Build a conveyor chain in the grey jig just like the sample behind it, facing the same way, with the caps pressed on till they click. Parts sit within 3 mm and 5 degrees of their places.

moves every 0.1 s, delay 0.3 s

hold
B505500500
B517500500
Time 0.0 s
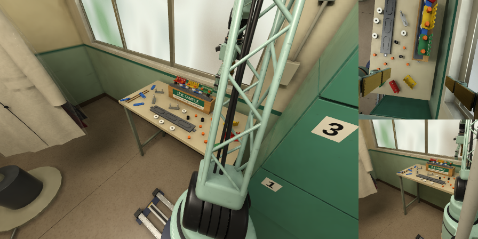C543 R569608447500600500562500578176e541459352

B531500500
B536500500
B530500500
B515500500
hold
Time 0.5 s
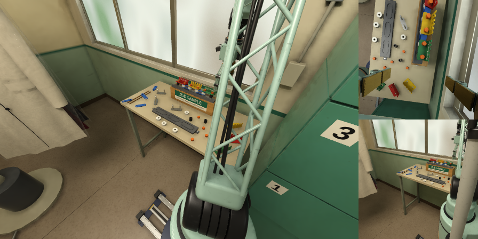C543 R569608447500600500562500578176e543459350

hold
hold
hold
hold
hold
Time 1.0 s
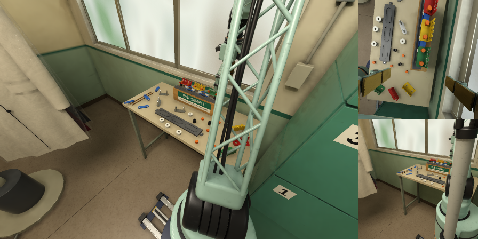C543 R569608447500600500562500578176e541459352

R489501506500503500460
R477502513500505500460
R464503520500508500460
R457503524500510500460
R453503526500511500460
R452504527500511500460
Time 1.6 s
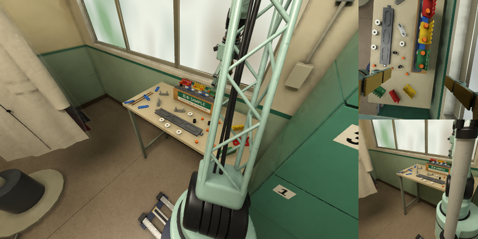C543 R565608450500600500565500576167e539460353

R452504527501511501460
R452504527501511502468
R452504527501511502500
R452503527501511501500
R452503527501511501500
